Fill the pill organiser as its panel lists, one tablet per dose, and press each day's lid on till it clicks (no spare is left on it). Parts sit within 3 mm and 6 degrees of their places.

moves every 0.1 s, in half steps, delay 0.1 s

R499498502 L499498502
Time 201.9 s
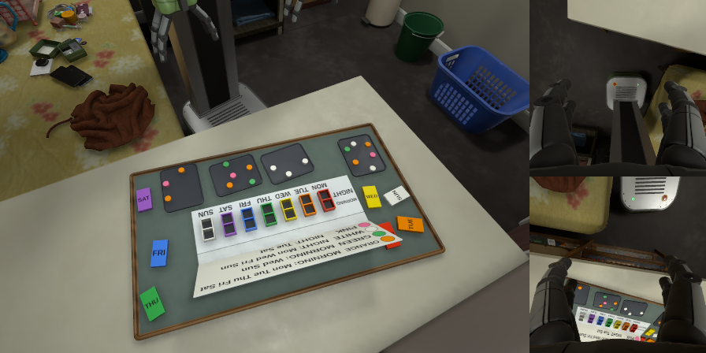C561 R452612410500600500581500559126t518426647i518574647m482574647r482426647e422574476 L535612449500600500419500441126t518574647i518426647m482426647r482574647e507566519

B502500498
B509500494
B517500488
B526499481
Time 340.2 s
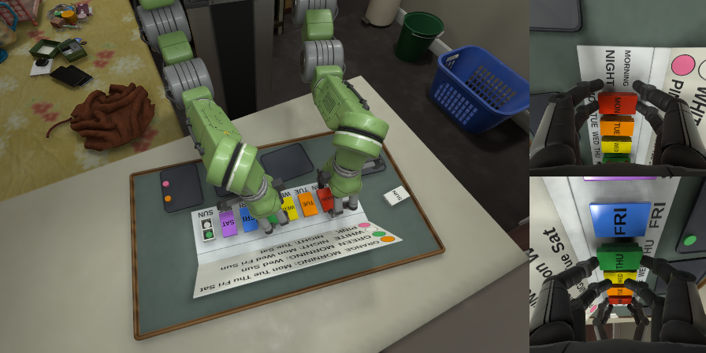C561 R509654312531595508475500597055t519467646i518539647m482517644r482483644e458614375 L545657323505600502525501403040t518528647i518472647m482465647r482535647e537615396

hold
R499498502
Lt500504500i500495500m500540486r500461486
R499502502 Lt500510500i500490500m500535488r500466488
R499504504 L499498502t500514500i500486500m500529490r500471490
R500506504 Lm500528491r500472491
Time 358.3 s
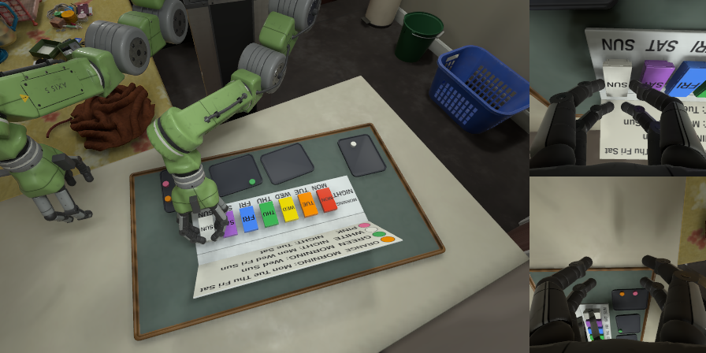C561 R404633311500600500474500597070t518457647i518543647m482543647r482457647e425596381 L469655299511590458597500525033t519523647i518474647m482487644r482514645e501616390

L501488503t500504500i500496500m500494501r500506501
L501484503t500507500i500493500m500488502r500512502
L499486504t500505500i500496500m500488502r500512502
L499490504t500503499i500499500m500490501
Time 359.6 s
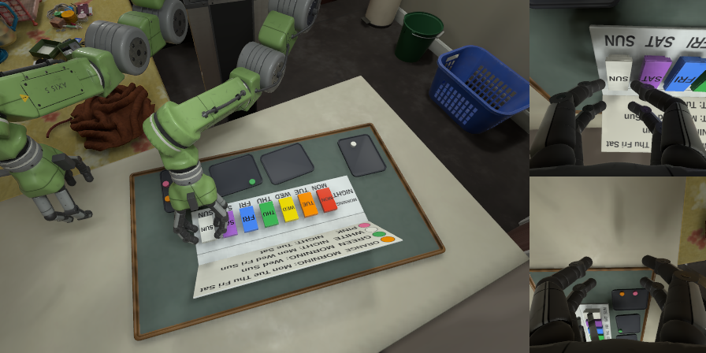C561 R404633311500600500474500597070t518457647i518543647m482543647r482457647e425596381 L469652299511590458597500525033t519524646i518476647m482476646r482523646e501615390

Lt500496500i500505500m500504500r500495500
Lt500496500i500505500m500504500r500495500
Lt500496500i500505500m500504500r500495500
Lt500496500i500505500m500504500r500495500
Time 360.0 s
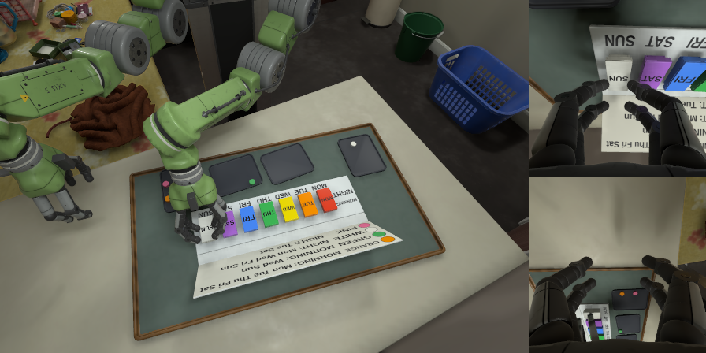C561 R404633311500600500474500597070t518457647i518543647m482543647r482457647e425596381 L469652299511590458597500525022t519519646i518481647m482480646r482517646e501615390

L501500503t500496500i500505500m500504500r500495500
L501504503t500496500i500505500m500504500r500495500
L501508503t500496500i500505500m500504500r500495500
L504512501t500496500i500505500m500504500r500495500
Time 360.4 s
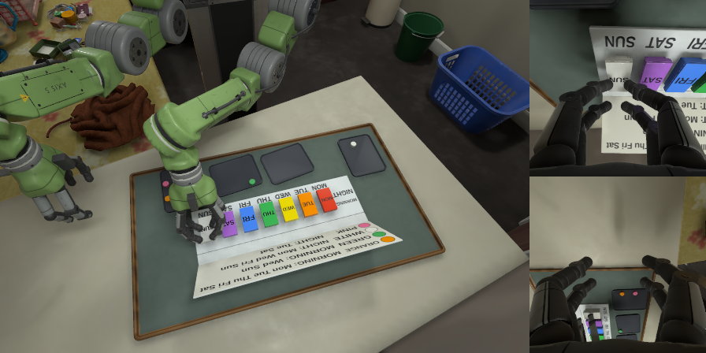C561 R404633311500600500474500597070t518457647i518543647m482543647r482457647e425596381 L469653299511590458597500525012t519514646i518487647m482485646r482512647e501615390

L503520503t500496500i500505500m500504500r500495500
L503528503t500496500i500505500m500504500r500495500
L505536504t500496500i500504500m500504500r500495500
L505540504i500503501m500504500
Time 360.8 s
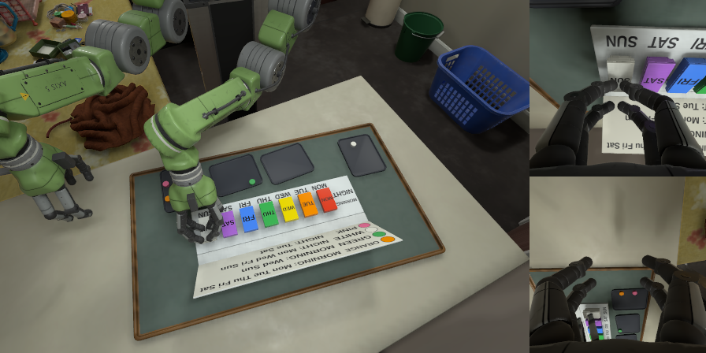C561 R404633312500600500474500597070t518457647i518543647m482543647r482457647e425596381 L468653299510590457597501525000t518508645i518493645m482489646r482506647e501615390

L507544505t501498501m500504500
L506544507t501499502m500504500
Li500502502m500505500
L507534505t501498502
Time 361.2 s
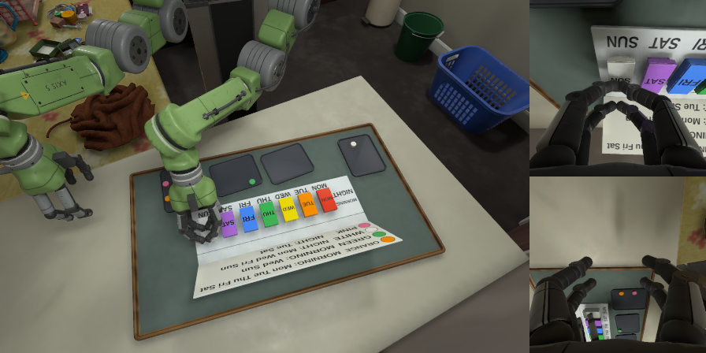C561 R404633312500600500474500597070t518457647i518543647m482543647r482457647e425596381 L468653299510589456597501525000t517506646i518494646m482492647r482505647e501615390

L507522505t501500500i500501500m500503498r500496498
L507508505t501496498i500507497m500509496r500490496
L505492504t501492496i500512494m500514493r500486493
L504486506t501491496i500514494m500515493r500485492
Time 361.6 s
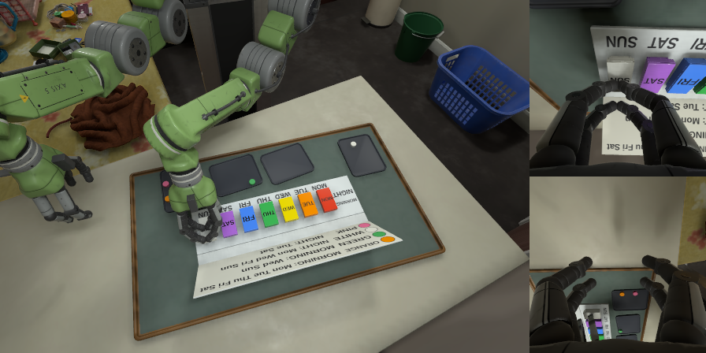C561 R404634311500600500474500597070t518457647i518543647m482543647r482457647e425596381 L469653299511590459597500525000t518506646i518494646m482493647r482505647e501615390

Lm500515493r500486493
Lr500486493
hold
L502498501
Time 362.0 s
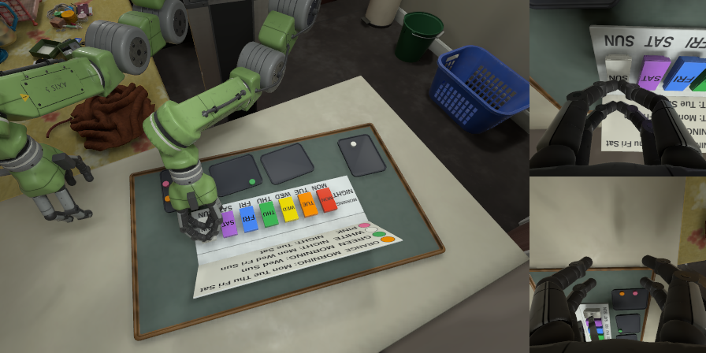C561 R404633311500600500474500597070t518457647i518543647m482543647r482457647e425596381 L469652299511590458597500525000t519506646i518494646m482493646r482504646e501615390

hold
hold
L502498501t500497499i500506498m500508497r500493497
Lt500498499i500504499m500506498r500495498
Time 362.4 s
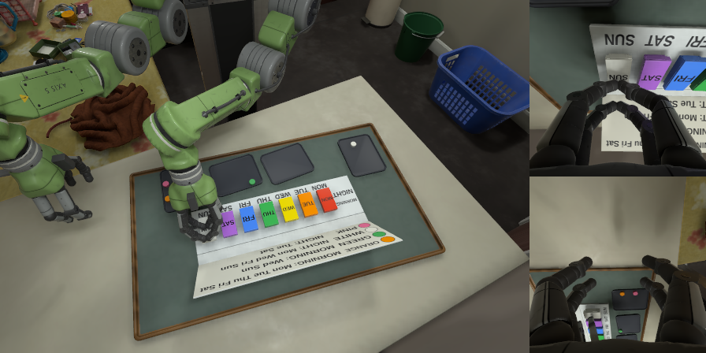C561 R404633311500600500474500597070t518457647i518543647m482543647r482457647e425596381 L469652299511590458597500525000t518506646i518494646m482493647r482504647e501615390

Lt500498499i500503499m500505498
Lr500495497
hold
L501496503t500500499i500502499m500503498r500497498
L503484503t500513501i500488501m500489501r500511501
L508470507t500527501i500471501m500471501r500530501
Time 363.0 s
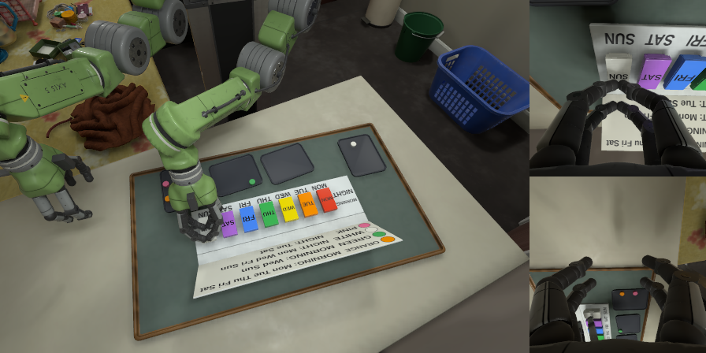C561 R404633311500600500474500597070t518457647i518543647m482543647r482457647e425596381 L469650299511590458597500525000t518509646i518493646m482492646r482507647e501614390

L522452515t500534500i500464500m500464500r500538500
L542444529t500526499
L568450545
L587462557r500506499
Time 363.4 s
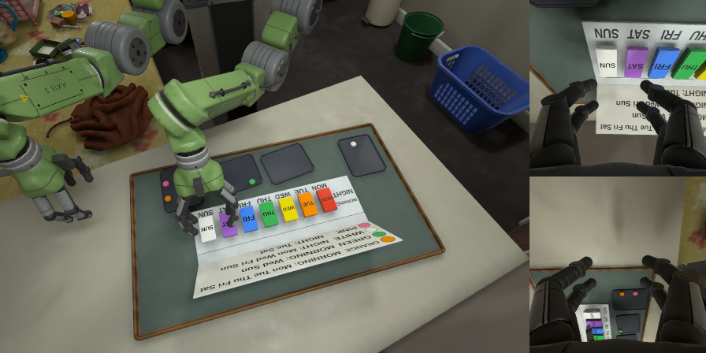C561 R404633311501600500474500597070t518457647i518543647m482543647r482457647e425596381 L478640304510590457597501525068t518543646i518459647m482458647r482542647e505617393

L597474561t500501500i500498500
L599482561
L598486563503498499500t500499500m500501500r500499500
L598488563
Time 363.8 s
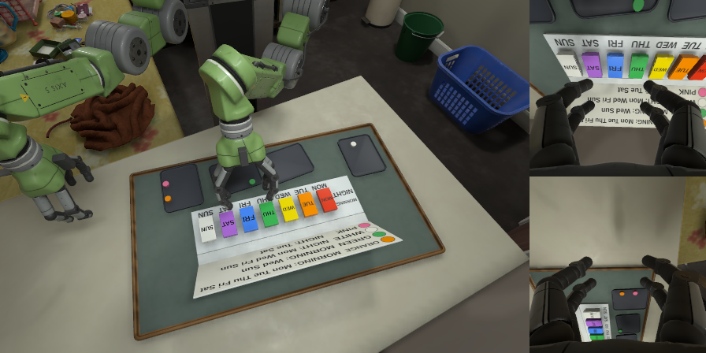C561 R404633311500600500474500597070t518457647i518543647m482543647r482457647e425596381 L498636317510590457597501525071t518544646i518457647m482456647r482544647e516623403

L598490563
L594492562
L586494554
L574494548
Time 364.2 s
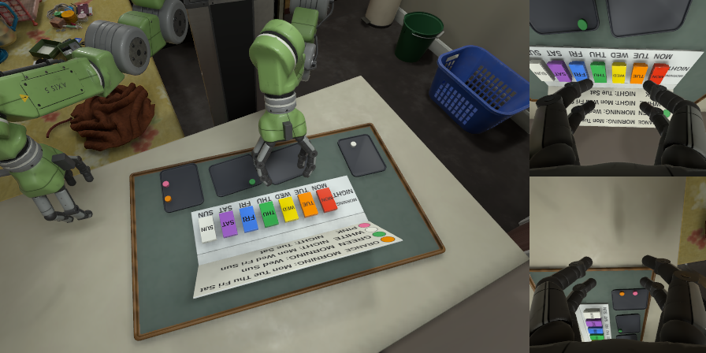C561 R404633311500600500474500597070t518457647i518543647m482543647r482457647e425596381 L518634330510590457597501525071t518543646i518457647m482457647r482543647e526627414

L560496538
L544498530
L529498520
L517500513
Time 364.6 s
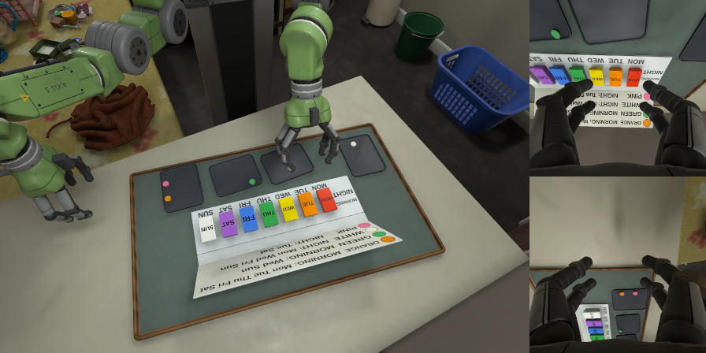C561 R404633311500600500474500597070t518457647i518543647m482543647r482457647e425596381 L528633336510590458597501525071t518543646i518457647m482457647r482543647e530628419

L509498505
Le502484516
Le502484516
hold
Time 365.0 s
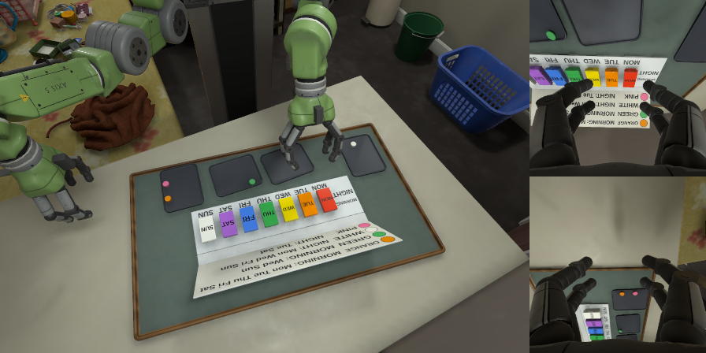C561 R404633311500600500474500597070t518457647i518543647m482543647r482457647e425596381 L529633336511590458597500525071t518543646i518457647m482457647r482543647e530627420

hold
Le503492510
Le502490511
hold
Le503492510
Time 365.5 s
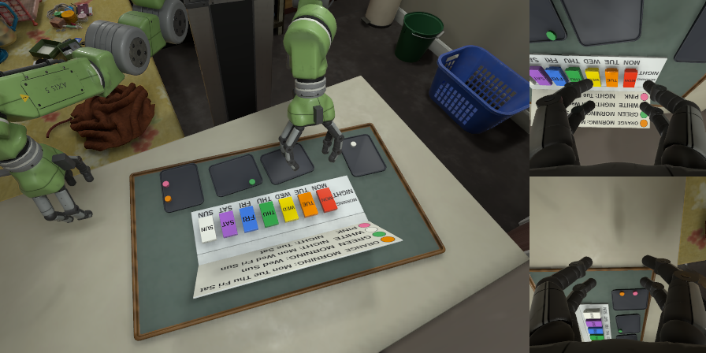C561 R404633311500600500474500597070t518457647i518543647m482543647r482457647e425596381 L529633336511590458597500525071t518543646i518457647m482457647r482543647e530627421

Le503492510
Le503492510
Le503492510
Le503492510
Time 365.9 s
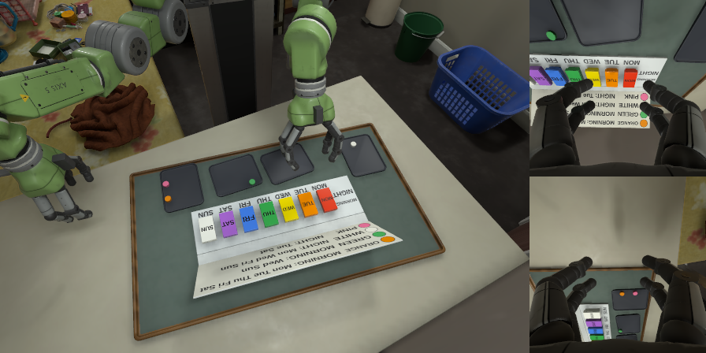C561 R404633311500600500474500597070t518457647i518543647m482543647r482457647e425596381 L529633336511590458597500525071t518543646i518457647m482457647r482543647e530627421

Le503492510
Le503492510
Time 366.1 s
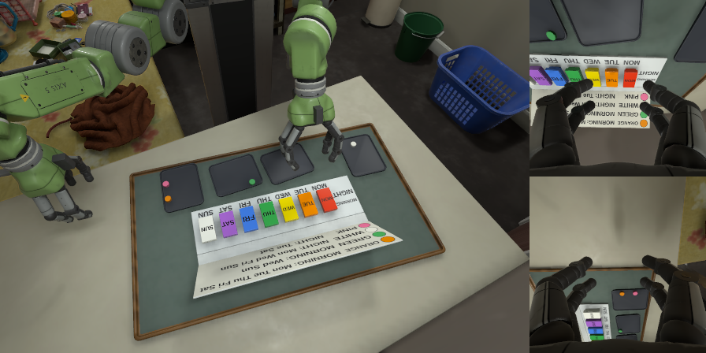C561 R404633311500600500474500597070t518457647i518543647m482543647r482457647e425596381 L529633336511590458597500525071t518543646i518457647m482457647r482543647e530627421

Le503492510
Le503492510
Le503492510
Le503492510
Le503492510
Le503492510
Le503492510
Le503492510
Le503492510
Le503492510
Le503492510
Le503492510
Le503492510
Le503492510
Le503492510
Le503492510
Le503492510
Le503492510
Le503492510
Le503492510
Le503492510
Le503492510
Le503492510
Le503492510
Le503492510
Le503492510
Le503492510
Le503492510
Le503492510
Le503492510
Le503492510
Le503492510
Le503492510
Le503492510
Le503492510
Le503492510
Le503492510
Le503492510
Le503492510
Le503492510
Le503492510
Le503492510
Le503492510
Le503492510
Le503492510
Le503492510
Le503492510
Le503492510
Le503492510
Le503492510
Le503492510
Le503492510
Le503492510
Le503492510
Le503492510
Le503492510
Le503492510
Le503492510
Le503492510
Le503492510
Le503492510
Le503492510
Le503492510
Le503492510
Le503492510
Le503492510
Le503492510
Le503492510
Le503492510
Le503492510
Le503492510
Le503492510
Le503492510
Le503492510
Le503492510
hold
Le503492510
Le503492510
Le503492510
Le503492510
Le503492510
Le503492510
Le503492510
Le503492510
Le503492510
Le503492510
Le503492510
Le503492510
Le503492510
Le503492510
Le503492510
Le503492510
Le503492510
Le503492510
Le503492510
Le503492510
Le503492510
Le503492510
Le503492510
Le503492510
Le503492510
Le503492510
hold
Le503492510
Le503492510
Le503492510
Le503492510
Le503492510
Le503492510
Le503492510
Le503492510
Le503492510
Le503492510
Le503492510
Le503492510
Le503492510
Le503492510
Le503492510
Le503492510
Le503492510
Le503492510
Le503492510
Le503492510
Le503492510
Le503492510
Le503492510
Le503492510
Le503492510
Le503492510
Le503492510
Le503492510
Le503492510
Le503492510
Le503492510
Le503492510
hold
Le503492510
Le503492510
Le503492510
done
